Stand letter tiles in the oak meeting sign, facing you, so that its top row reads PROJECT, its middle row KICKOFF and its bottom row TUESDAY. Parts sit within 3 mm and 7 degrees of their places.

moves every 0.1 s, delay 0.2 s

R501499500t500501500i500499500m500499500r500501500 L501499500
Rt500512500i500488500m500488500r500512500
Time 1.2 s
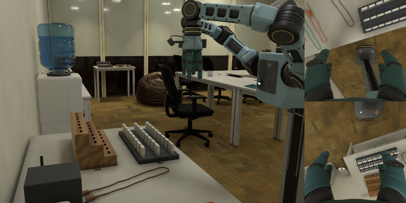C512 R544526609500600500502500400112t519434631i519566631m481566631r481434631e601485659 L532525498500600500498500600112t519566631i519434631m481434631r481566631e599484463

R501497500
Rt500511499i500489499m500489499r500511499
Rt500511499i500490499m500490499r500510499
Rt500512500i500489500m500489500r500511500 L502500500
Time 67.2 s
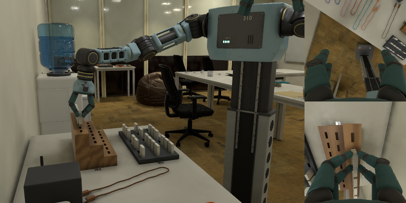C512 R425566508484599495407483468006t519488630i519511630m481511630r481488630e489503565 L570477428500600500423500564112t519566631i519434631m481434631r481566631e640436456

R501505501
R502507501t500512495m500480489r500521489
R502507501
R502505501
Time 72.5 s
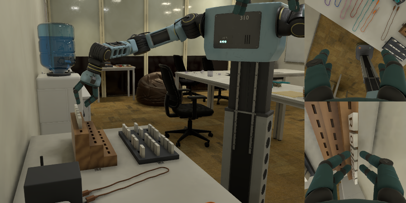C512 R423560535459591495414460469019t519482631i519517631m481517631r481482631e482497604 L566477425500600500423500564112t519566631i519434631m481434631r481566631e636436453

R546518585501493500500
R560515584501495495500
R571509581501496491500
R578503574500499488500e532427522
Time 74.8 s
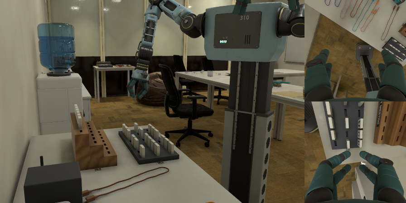C512 R476563593479597493408477468019t519482631i519517631m481517631r481482631e506442627 L566477425500600500423500564112t519566631i519434631m481434631r481566631e636436453

R501521500
R501537501
R501548501
R501556501
R501558500500500500500
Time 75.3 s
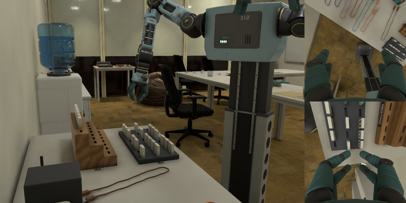C512 R476573593479597493408478468019t519482631i519517631m481517631r481482631e501452630 L566477425500600500423500564112t519566631i519434631m481434631r481566631e636436453

R502552500
R502543500
R503530500
R502519500
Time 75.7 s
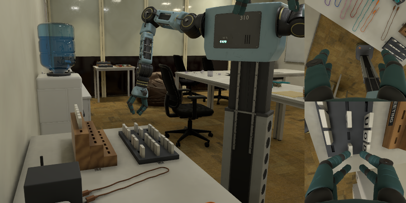C512 R476591593479598493408478468019t519482631i519517631m481517631r481482631e495468630 L566477425500600500423500564112t519566631i519434631m481434631r481566631e636436453

R502510500
hold
hold
hold
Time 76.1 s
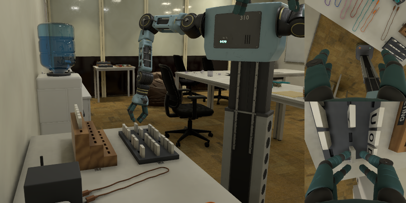C512 R476596593479597493408478468019t519482631i519517631m481517631r481482631e493473629 L566477425500600500423500564112t519566631i519434631m481434631r481566631e636436453

hold
R501505501
R501511500500501501500
R501514500
R501514500t500505500i500496501m500496501r500504501
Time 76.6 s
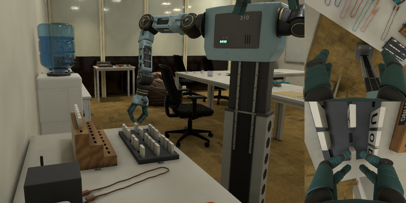C512 R476597593479597493408478468019t519482631i519517631m481517631r481482631e493474628 L566477425500600500423500564112t519566631i519434631m481434631r481566631e636436453

R501511501500500500500
Rt500506500i500496500m500496500r500505500
R501504501t500506500i500494500m500495500r500506500
Rt500501500i500499500m500494500r500506500
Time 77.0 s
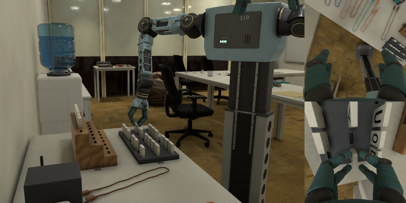C512 R476601593478597493408477469012t519487631i519515631m481515631r481485632e492478627 L566477425500600500423500564112t519566631i519434631m481434631r481566631e636436453

Rt500502499i500497499m500498499r500502499
R501499500t500507497i500488495m500490496r500509496
R501491500t500513494i500480490m500482490r500517491
R501480499t500515493i500476488m500477488r500522489
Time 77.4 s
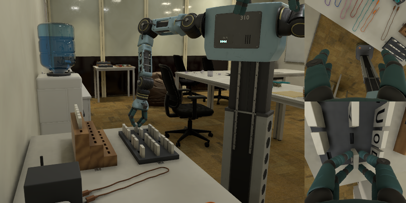C512 R476601593478597493408477469009t519489631i519514632m481513632r481488631e492478627 L566477425500600500423500564112t519566631i519434631m481434631r481566631e636436453

R499471496
R497467490
R494466479i500478489m500479489
R490466468
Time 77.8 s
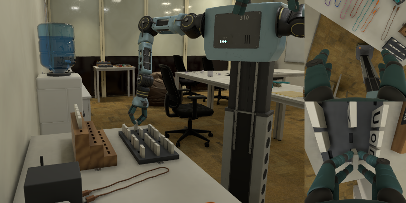C512 R475594592478597493408477469006t519490631i519512631m481512631r481489631e494472629 L566477425500600500423500564112t519566631i519434631m481434631r481566631e636436453

R486466456500500499500
R483466447
R481467441
R480468437500500499500
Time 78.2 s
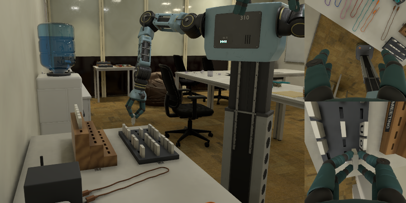C512 R472585582479597493408478469006t519490631i519512631m481511631r481489631e494469629 L566477425500600500423500564112t519566631i519434631m481434631r481566631e636436453

R479470435500500499500
R479471434500500499500
R478472434500500499500
R478473434
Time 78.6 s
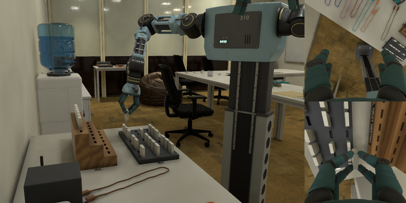C512 R465575561480598494407479469006t519490631i519512631m481511630r481489631e490477624 L566477425500600500423500564112t519566631i519434631m481434631r481566631e636436453

R477474434500500499500
R476475433e482537450
R475477433500500499500
R473478433
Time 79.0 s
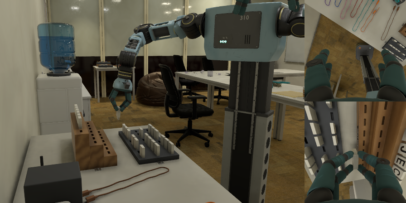C512 R457567540482598494407481469006t519490631i519512631m481511630r481489631e484491612 L566477425500600500423500564112t519566631i519434631m481434631r481566631e636436453

R472481435500499500500
R471483437
R469488442500499500500
R468493448
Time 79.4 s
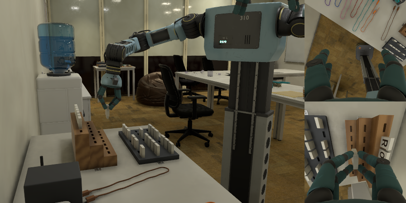C512 R447560516484599495407483468006t519490631i519512631m481511630r481489631e480499592 L566477425500600500423500564112t519566631i519434631m481434631r481566631e636436453

R468500457
R468507467
R470514479
R474519489
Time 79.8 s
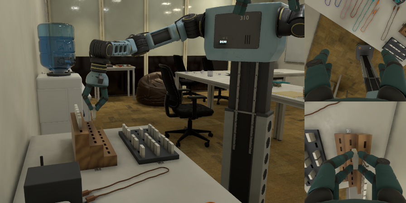C512 R437558502485599495407484468006t519490631i519512631m481511630r481489631e481500571 L566477425500600500423500564112t519566631i519434631m481434631r481566631e636436453

R482518497
R490515501500500501500
R496509502
hold
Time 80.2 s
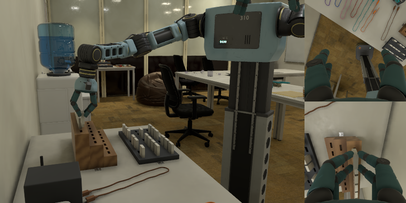C512 R429564497485599495407484468006t519490631i519512631m481511630r481489631e483500562 L566477425500600500423500564112t519566631i519434631m481434631r481566631e636436453

hold
hold
hold
hold
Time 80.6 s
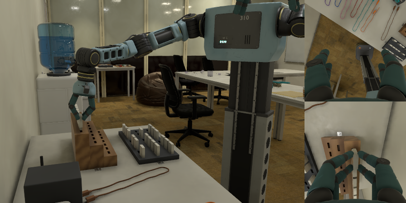C512 R429566497484599495407484468006t519490631i519512631m481511630r481489631e484501561 L566477425500600500423500564112t519566631i519434631m481434631r481566631e636436453

hold
R501499502
R501499503
hold
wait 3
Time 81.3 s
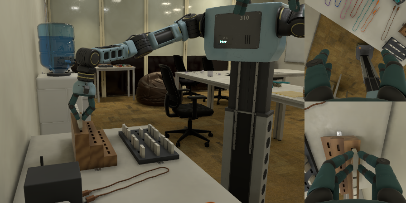C512 R429566498484599495407483468006t519490631i519512631m481511630r481489631e484501562 L566477425500600500423500564112t519566631i519434631m481434631r481566631e636436453

R502501501500499500500
R503502500499498500500
R503503500
R503504500
R502505501
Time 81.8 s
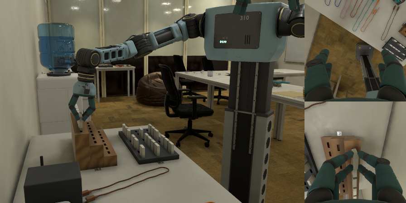C512 R429566498484599494407483466006t519490631i519512631m481511630r481489631e484501562 L566477425500600500423500564112t519566631i519434631m481434631r481566631e636436453

R502506501
R501507501
R501507501
R502505501
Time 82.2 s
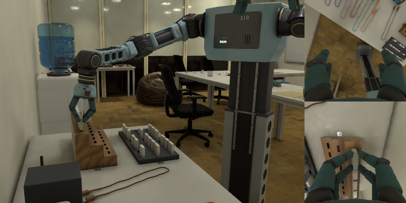C512 R429569498485599494407483466006t519490631i519512631m481511630r481489631e484502562 L566477425500600500423500564112t519566631i519434631m481434631r481566631e636436453

hold
hold
hold
Rt500511495i500483492m500484493r500516492
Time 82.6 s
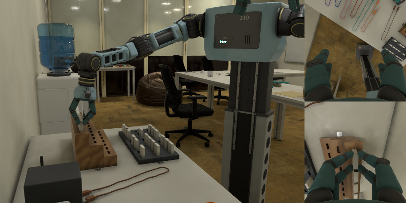C512 R429570498484599494407483466006t519490631i519512631m481511630r481489631e484502561 L566477425500600500423500564112t519566631i519434631m481434631r481566631e636436453

R502500502t500504499i500494498m500495498r500506498
R502499502t500499500i500501500m500501500r500499500
R503497502t500497500i500503500m500503500r500497500
R502488501t500495500i500505500m500505500r500495500
R503480502t500494500i500505500m500506500r500495500
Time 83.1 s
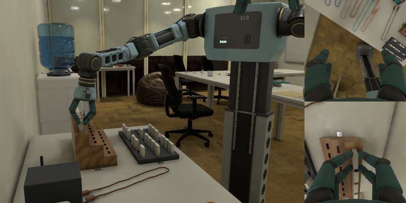C512 R429570498484599494407483466011t519487631i519514631m481514631r481487631e484502562 L566477425500600500423500564112t519566631i519434631m481434631r481566631e636436453

R507475504t500496500i500503500m500503500
R512476509i500501500r500498500e491493519
R520483515
R528492521500500501500
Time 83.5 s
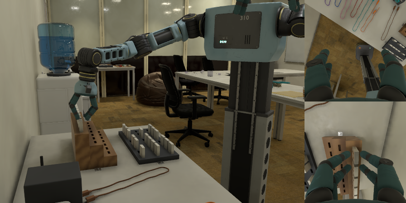C512 R432563499484599494407483466020t519482631i519518631m481518631r481482631e482501566 L566477425500600500423500564112t519566631i519434631m481434631r481566631e636436453

R536503526
R541513530500501501500
R546521533
R549528535500501501500
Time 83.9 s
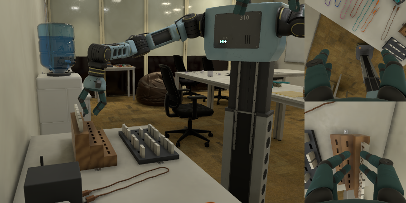C512 R441563506482598493408481467020t519482631i519518631m481518631r481482631e480502580 L566477425500600500423500564112t519566631i519434631m481434631r481566631e636436453

R552533536
R553537537500500501500
R553540537
R552541537499501501500e507501529
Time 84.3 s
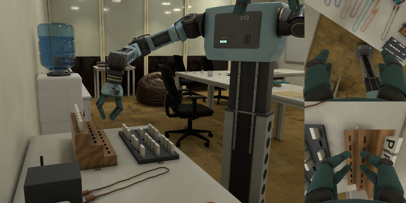C512 R456573517480598493408479467020t519482631i519518631m481518631r481482631e482503594 L566477425500600500423500564112t519566631i519434631m481434631r481566631e636436453

R548540534
R545538532
R538534527500500500500
R532530522500500500500
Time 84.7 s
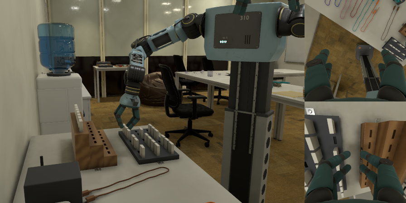C512 R473587529479597493408478468020t519482631i519518631m481518631r481482631e484504603 L566477425500600500423500564112t519566631i519434631m481434631r481566631e636436453

R521523515
R512516508
R504509503
hold
